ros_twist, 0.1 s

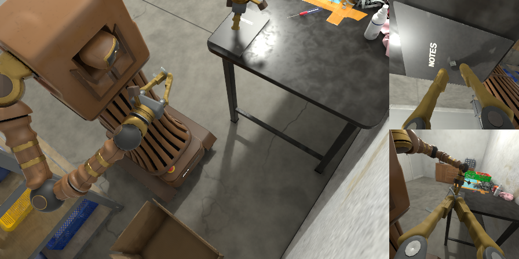R 330 64 978, -18 98 -6, 98 17 -13, 2. L 288 467 797, -15 -8 -99, 50 -87 0, 26. Camera 791 -197 1681, -37 23 -90, 78 60 -17

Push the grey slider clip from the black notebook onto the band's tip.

right_twist: {linear: {x: 0.000, y: -0.012, z: 0.005}, angular: {x: -0.35, y: -0.56, z: 0.27}}
right_gripper: {position: 0.000}
left_twist: {linear: {x: 0.000, y: 0.000, z: 0.000}, angular: {x: 0.00, y: 0.00, z: 0.00}}
left_gripper: {position: 0.026}
